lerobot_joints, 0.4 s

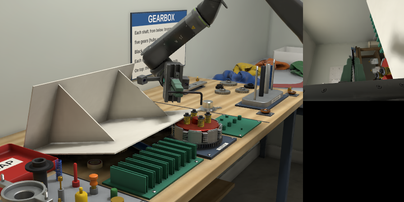R joints 2 61 69 73 105 -45, 541 170 144, -34 94 -5, 5 -3 -100, 5. Torso joints 499. Base. Camera 374 1208 394, 22 -94 -26, -97 -23 1
{"j1.pos": 2.1, "j2.pos": 61.3, "j3.pos": 68.9, "j4.pos": 73.3, "j5.pos": 104.7, "j6.pos": -45.2, "grip.pos": 4, "t1.pos": 498.9, "forward.pos": 0.0, "left.pos": 0.0, "turn_left.pos": 0.0}

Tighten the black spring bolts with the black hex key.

{"j1.pos": 0.3, "j2.pos": 63.7, "j3.pos": 69.4, "j4.pos": 76.3, "j5.pos": 104.2, "j6.pos": -45.6, "grip.pos": 0, "t1.pos": 499.0, "forward.pos": 0.0, "left.pos": 0.1, "turn_left.pos": 0.0}
